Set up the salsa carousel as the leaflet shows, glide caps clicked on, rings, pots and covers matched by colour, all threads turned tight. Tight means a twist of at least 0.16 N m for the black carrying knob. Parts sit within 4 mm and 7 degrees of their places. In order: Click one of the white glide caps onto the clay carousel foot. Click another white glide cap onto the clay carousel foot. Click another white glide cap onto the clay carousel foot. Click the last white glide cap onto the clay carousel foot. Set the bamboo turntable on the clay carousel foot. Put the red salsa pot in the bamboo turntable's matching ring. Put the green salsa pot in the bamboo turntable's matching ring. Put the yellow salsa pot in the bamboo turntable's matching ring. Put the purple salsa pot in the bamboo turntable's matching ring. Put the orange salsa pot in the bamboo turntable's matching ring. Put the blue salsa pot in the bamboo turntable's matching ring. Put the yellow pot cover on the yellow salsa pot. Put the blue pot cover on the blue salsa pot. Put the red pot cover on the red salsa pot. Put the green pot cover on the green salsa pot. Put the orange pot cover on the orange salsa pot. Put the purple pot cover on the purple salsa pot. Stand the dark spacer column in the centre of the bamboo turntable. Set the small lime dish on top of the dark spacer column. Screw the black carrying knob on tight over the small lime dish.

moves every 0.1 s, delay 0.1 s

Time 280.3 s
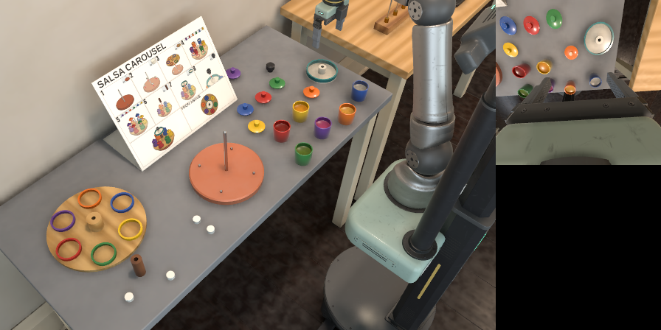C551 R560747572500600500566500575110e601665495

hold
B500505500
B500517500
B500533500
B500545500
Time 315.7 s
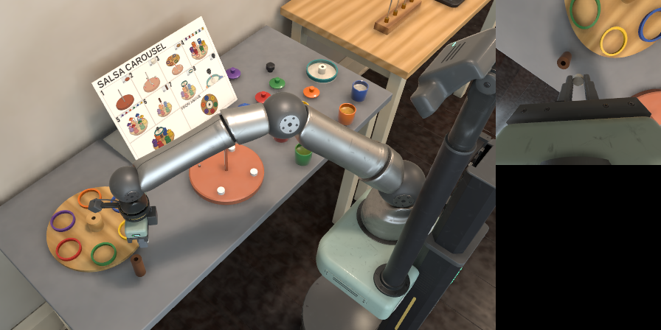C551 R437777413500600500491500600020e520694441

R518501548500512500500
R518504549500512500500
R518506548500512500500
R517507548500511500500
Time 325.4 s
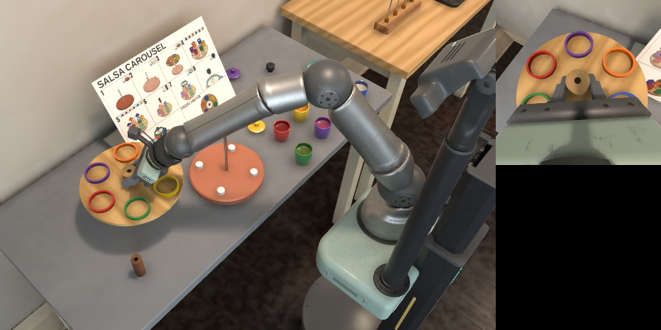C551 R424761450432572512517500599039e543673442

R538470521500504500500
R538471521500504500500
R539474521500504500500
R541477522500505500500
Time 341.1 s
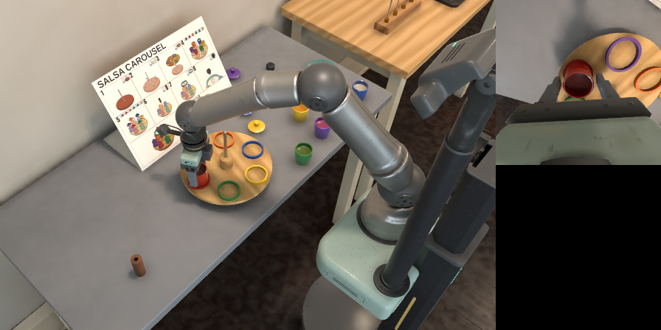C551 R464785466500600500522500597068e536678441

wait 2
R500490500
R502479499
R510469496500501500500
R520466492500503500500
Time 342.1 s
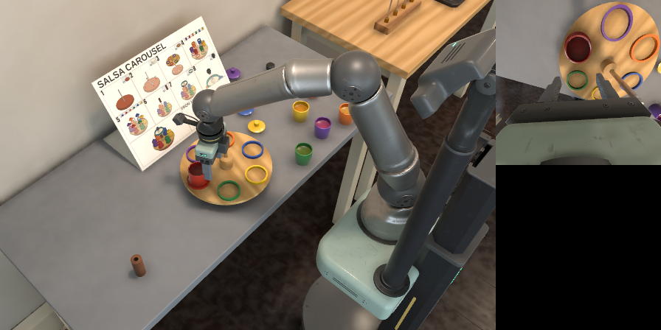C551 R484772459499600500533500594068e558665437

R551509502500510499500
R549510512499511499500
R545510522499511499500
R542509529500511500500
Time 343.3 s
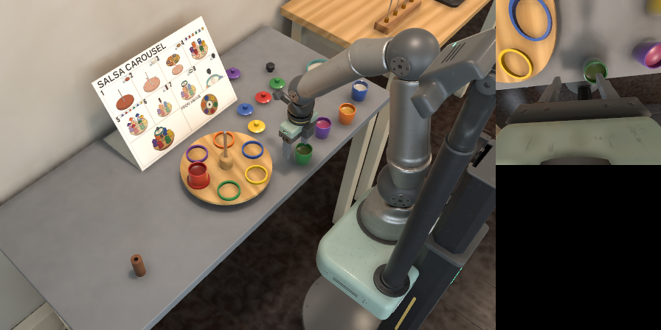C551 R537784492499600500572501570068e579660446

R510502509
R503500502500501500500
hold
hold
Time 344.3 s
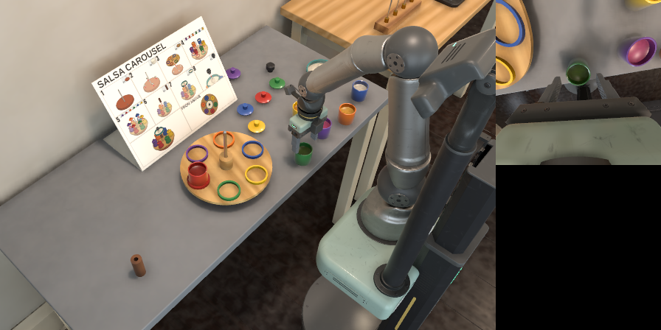C551 R541788496500600500574500567068e575661448

R500522500
R500518500
R500511500
hold
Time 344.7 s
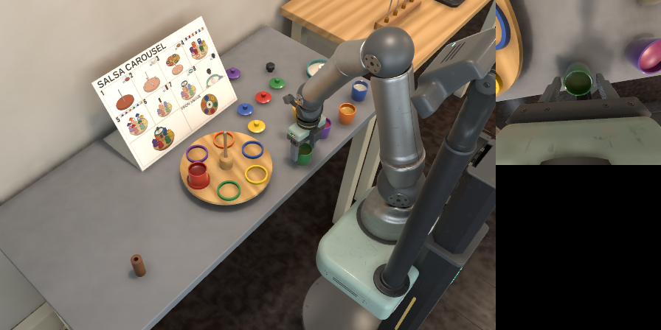C551 R541795496500600500574500567068e567663451

R500501500
hold
R500500500500500500473
hold
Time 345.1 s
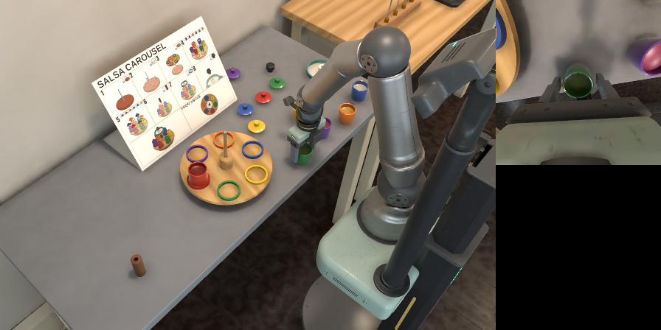C551 R541796496500600500574500567053e567663451

hold
hold
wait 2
R499490499
R496479497500499500500
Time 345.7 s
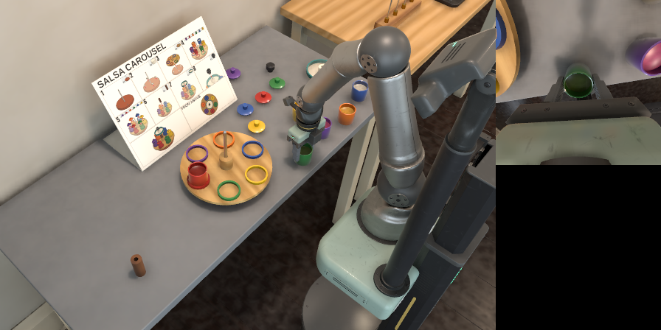C551 R540794495500600500574500567053e568662450

R487470491500495500500
R476466484500492500500
R469466478500490500500
R466468476500488500500
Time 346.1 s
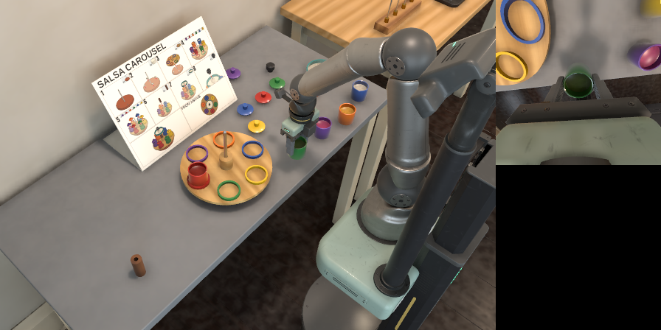C551 R531780489500600500566500575053e580659444

R463470475500487500500
R462474473499487500500
R460482472499487500500
R457490471500486500500
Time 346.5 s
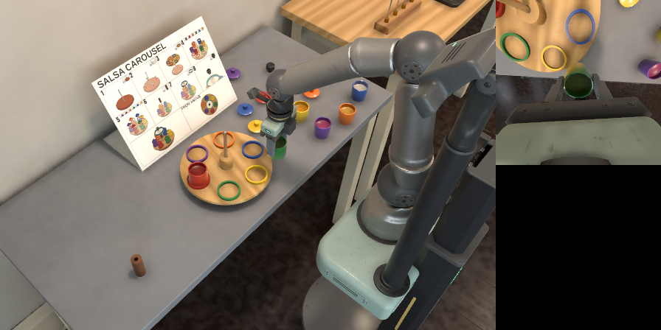C551 R515769477500600500550500587053e580659441

R456500470500485500500
R457508470500485501500
R458514471500486501500
R461516473500487500500
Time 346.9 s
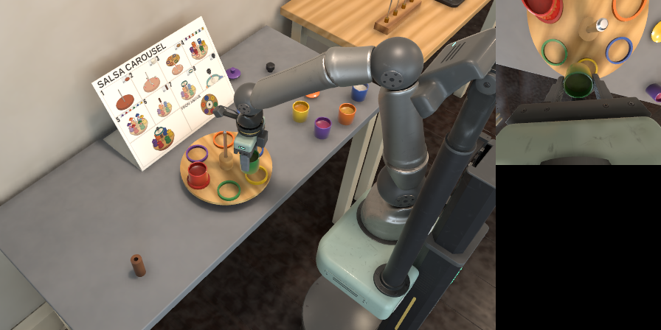C551 R496772463500600501529499596053e566662439

R469515479500490500500
R479510486499493501500e481508494
R490504493499496501500
R497501498
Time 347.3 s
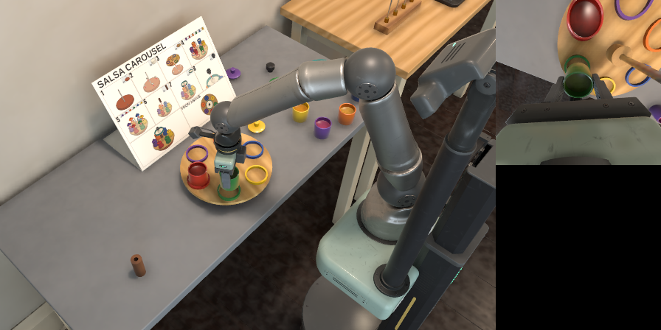C551 R486776456500600500518500598053e557666436

hold
hold
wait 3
R501506500
R501512500
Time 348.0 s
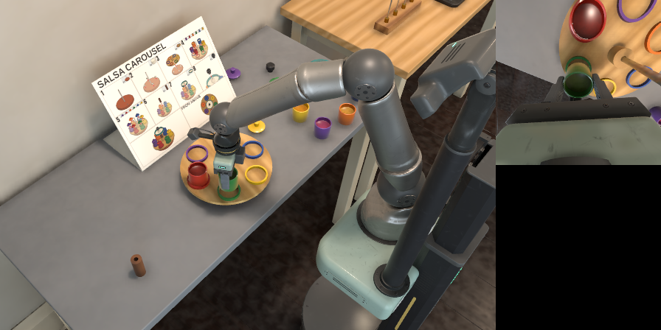C551 R486777456500600500518500598053e556666436

R500514500
R500513500
R501511501
R500508501
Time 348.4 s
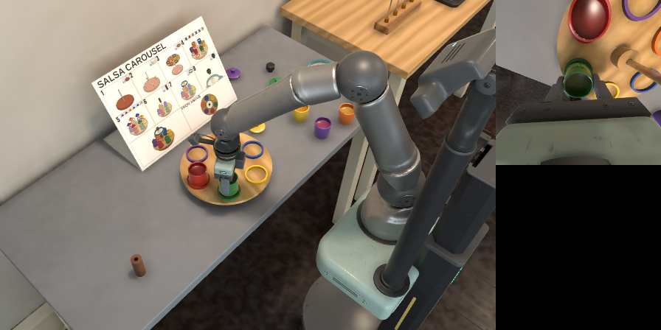C551 R486783456500600500518500598053e553667437

R500504500
hold
hold
R500501500500500500515
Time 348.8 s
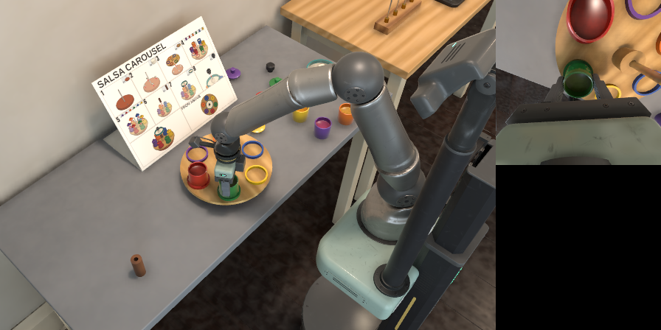C551 R486785456500600500518500598053e552668437

hold
hold
hold
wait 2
R500490500
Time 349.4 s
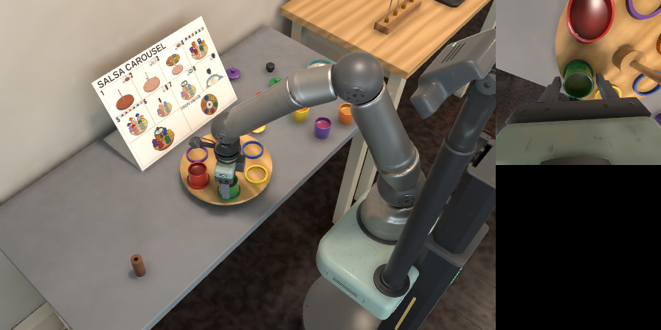C551 R486785456500600500518500598068e552668437

R501478501
R505467508
R511464516500502500500
R518474526500508500500
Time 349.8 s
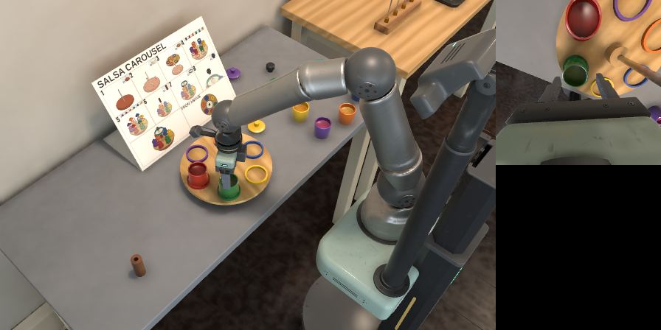C551 R488772460500600500519500598068e561664438

R523488535500513500500
R527496541500515499500
R529499543500515499500
R530501544500514500500
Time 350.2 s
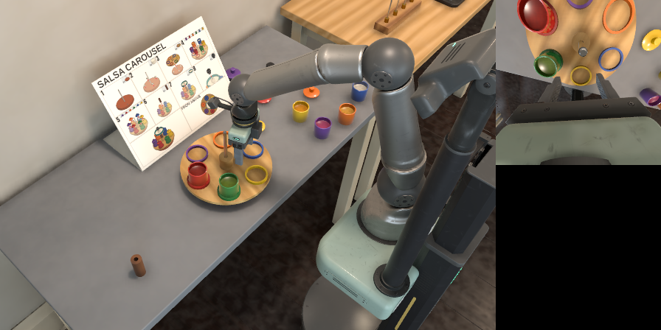C551 R499769477500600500539500592068e567662442

R530502544500514500500
R530503544500514500500
R529506544501514500500
R529508544501514500500
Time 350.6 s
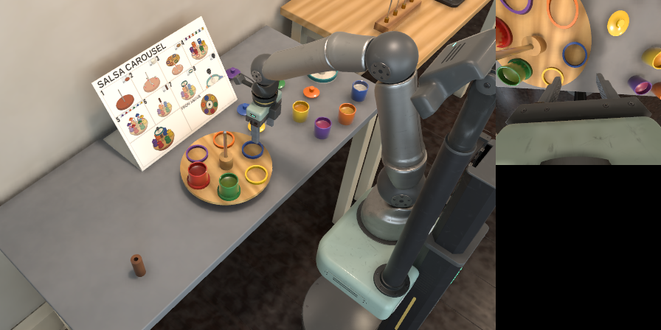C551 R513770497500600500558500581068e569662446

R529510543500514500500e489504512
R529512543500513499500
R528514542500513499500
R528515542501513500500
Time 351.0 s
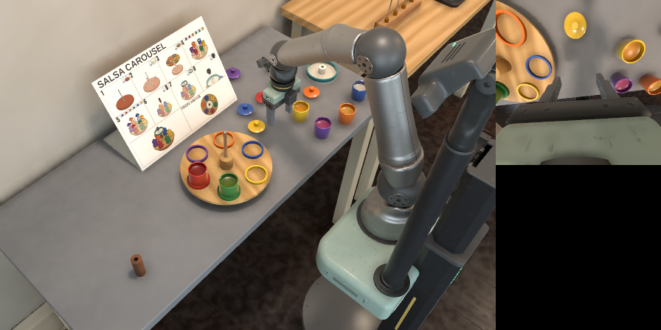C551 R525775516500600499574500567068e563665453

R528516542501513500500
R528516542500513500500
R526516540500513500500
R521513531501510500500
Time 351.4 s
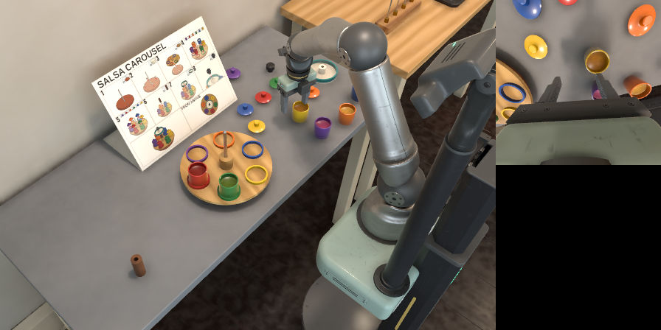C551 R537783535500600499586500551068e557670465

R514508521501507500500
R507503510
R502501503
R500500500
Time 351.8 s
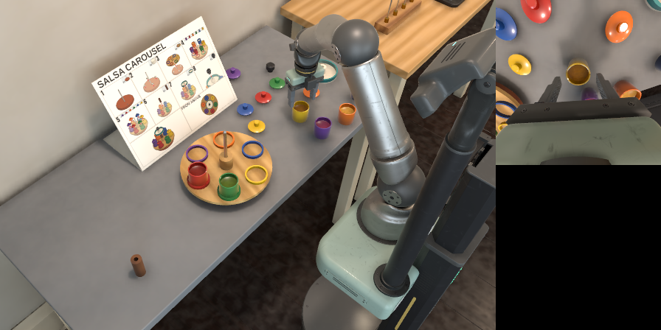C551 R541785541500600500589500546068e556672469

hold
hold
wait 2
R500507500
R500515500
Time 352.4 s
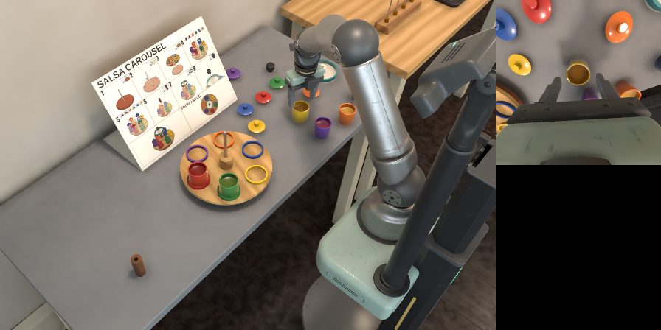C551 R541785541500600500589500546068e556673470

R500521500
R501522499
R501517500e491508506
R500510500e493506504
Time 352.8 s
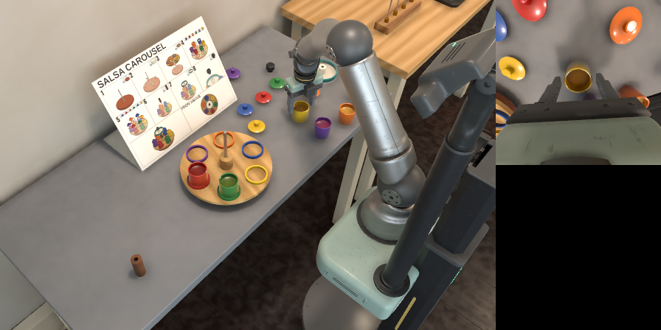C551 R541794541500600500589500546068e552676474

R499505500
hold
R500500500
R500499500500500500473
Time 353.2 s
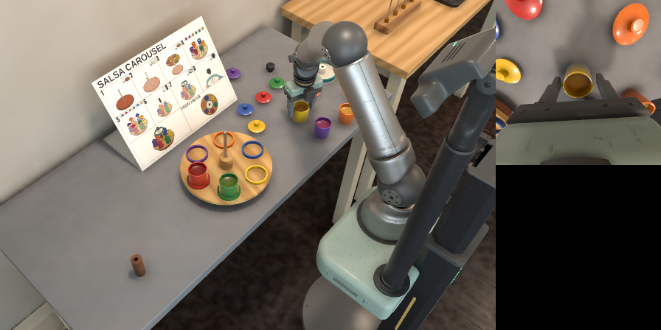C551 R541796541500600500589500546068e551677474

hold
hold
hold
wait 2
R499491498
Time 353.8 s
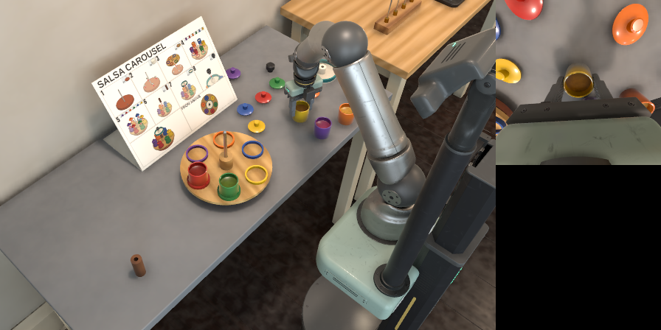C551 R541796541500600500589500546053e551677474

R497480495
R491475483500495500500
R484474471500490500500
R480475461500488500500
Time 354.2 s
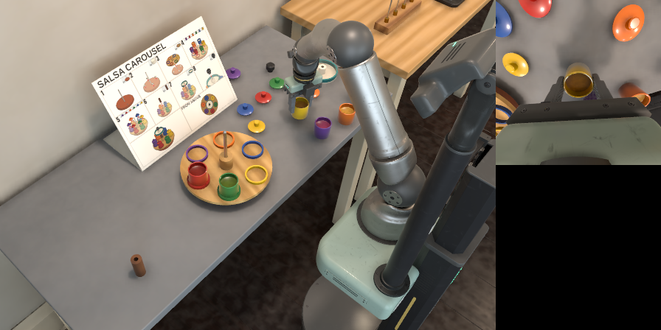C551 R538788535500600500586500550053e556671465

R478477458500487500500
R477479457499487500500
R477480456499487500500
R477483455500487500500
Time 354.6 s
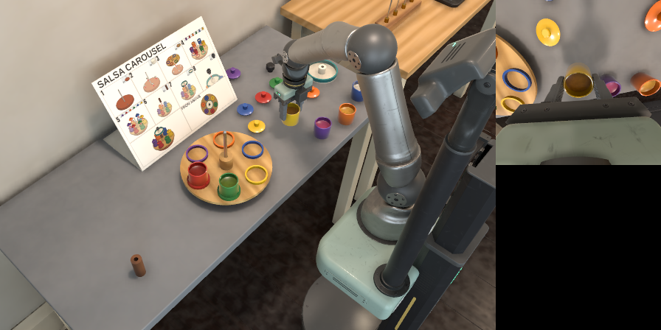C551 R529778517500600500575500566053e566664452

R476486455500486500500
R475490454499486500500
R475493453499486500500
R475496453500486500500
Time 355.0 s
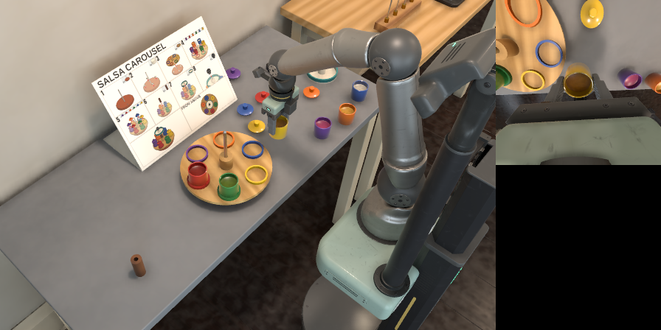C551 R517772493500600500557500582053e573661445

R475498454500486500500
R477500456500486500500
R480503461499486500500
R486510474499492500500
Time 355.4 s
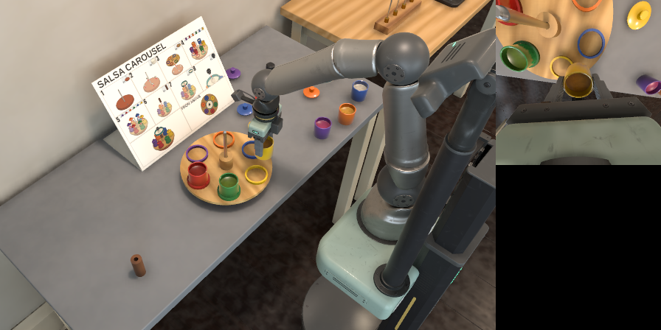C551 R508772476500600501540499592053e573661441

R492515487
R497511495
hold
hold
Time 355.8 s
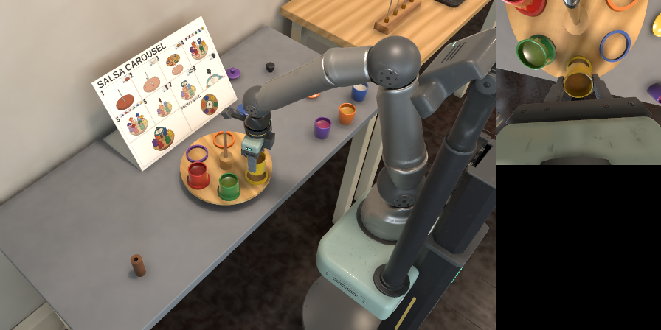C551 R505776470500600500536500593053e569661441

hold
hold
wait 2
R500506500
R500512500
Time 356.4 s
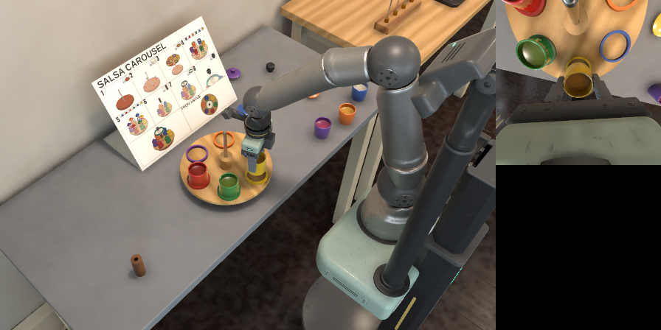C551 R505778471500600500536500593053e568662441

R501514501
R501512501
R501511500
R500509500e493502497
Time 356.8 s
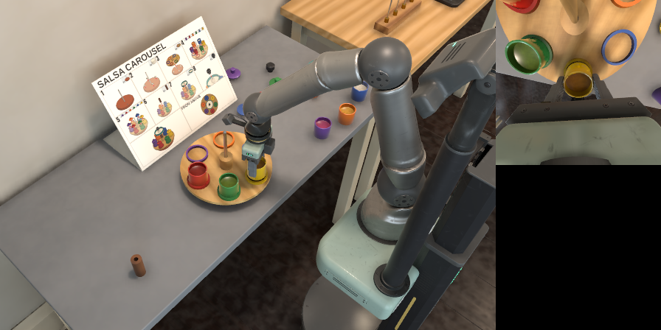C551 R505783471500600500536500593053e564663441

R500504500
hold
hold
R500501500500500500515
hold
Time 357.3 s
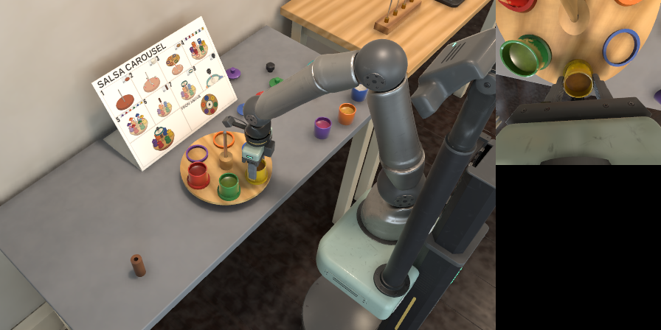C551 R505784471500600500536500593053e563663441

hold
hold
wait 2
R500490500
R501479501
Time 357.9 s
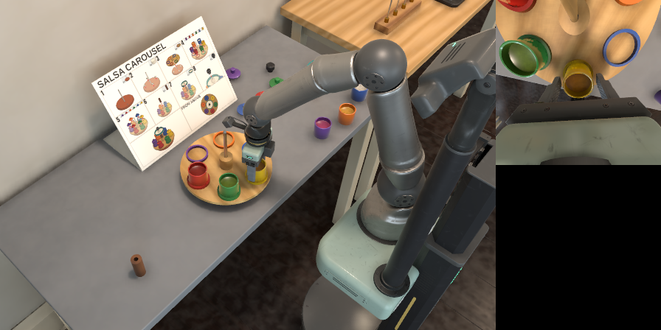C551 R505784471500600500536500593068e564663440

R506468505
R512464512500502500500
R521473520500509500500
R528487527500515500500
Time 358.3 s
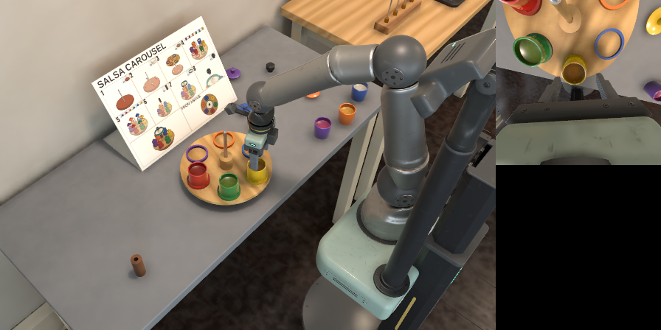C551 R509770475499600500539500592068e577660441

R533496533500517500500
R537500535500516500500
R537504536500516499500
R537507536500516499500
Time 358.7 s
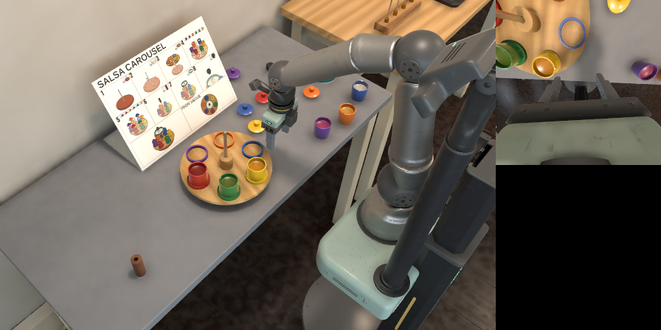C551 R524769489499600500561500580068e583659443

R536511536500516500500
R536514535500516500500
R535517534501515499500
R535519533501515499500
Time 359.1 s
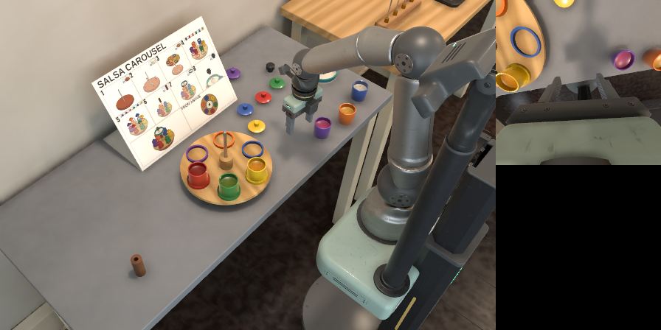C551 R540774505500600500578501562068e579660447

R535521533500515500500
R533521532500514500500e475509521
R525516525501511500500
R516510517501507500500
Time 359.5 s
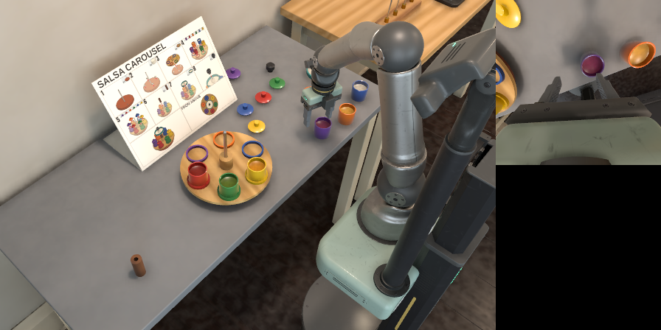C551 R555783519500600500590500544068e570663456

R509505508
R502502503500501499500
R500500500
hold
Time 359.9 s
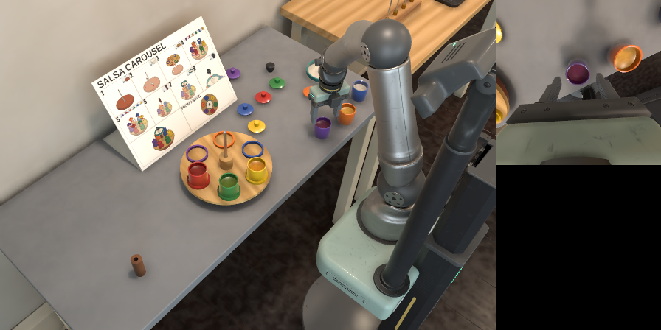C551 R558785523500600500592500539068e568664458

hold
hold
hold
R500507500
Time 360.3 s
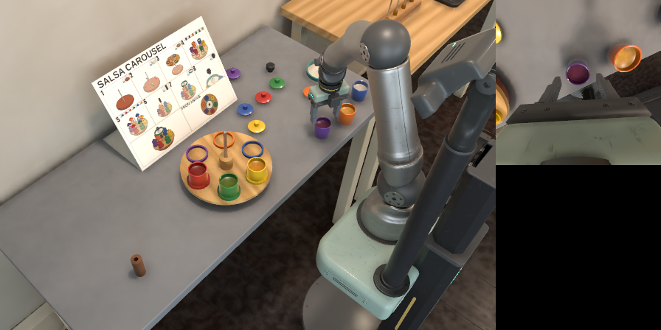C551 R558785523501600500592499539068e568664458

R500514500
R500520500
R500522499
R500518500
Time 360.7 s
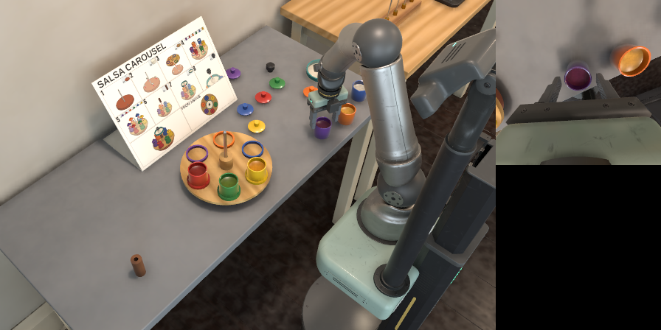C551 R558793523501600500592500539068e564667463

R500510500
R500504500
hold
hold
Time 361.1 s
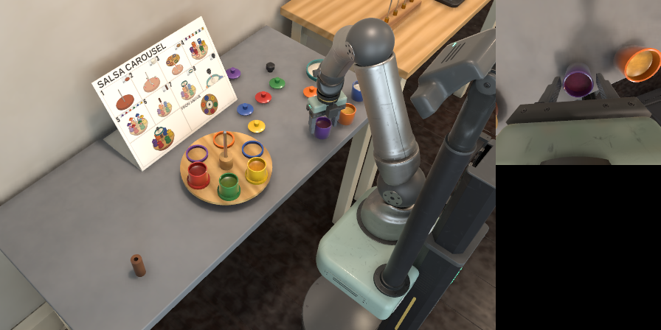C551 R558796523501600500592500539068e562668464

R500500500500500501473
hold
hold
hold
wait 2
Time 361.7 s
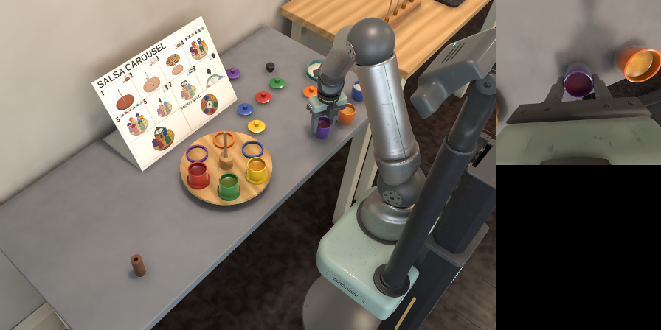C551 R558796523500600500592500539052e563668465

R499491500
R495481498
R483474494500496500500
R469472490500492500500
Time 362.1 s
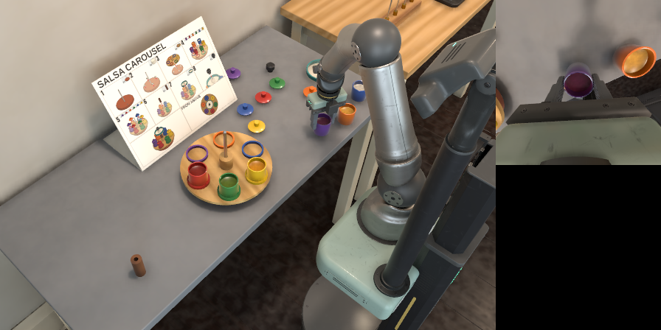C551 R554789521500600500591500541052e566665459

R461473487500491499500
R458475486500490500500
R456476486500489500500
R456477486500490500500
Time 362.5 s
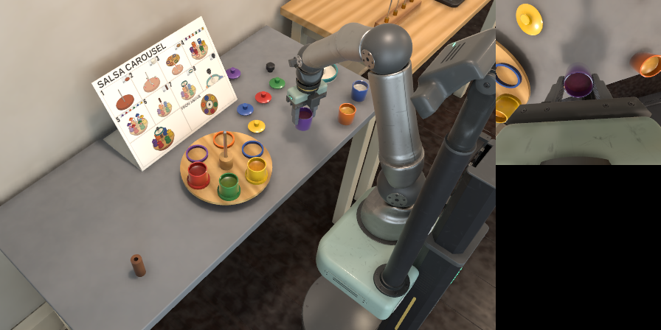C551 R536777515500600500583500555052e568663452

R455480485500490500500
R453482485500489501500
R452486485500489501500
R452490484500489500500e479506495
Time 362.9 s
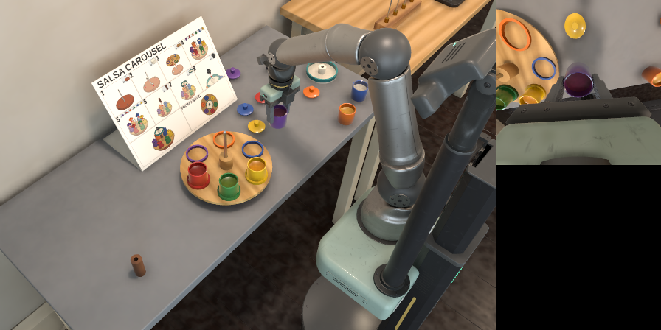C551 R515769508500600501573500568052e565663449

R451494484500488500500
R451497484500488500500
R451502484499489500500
R451506483499489501500
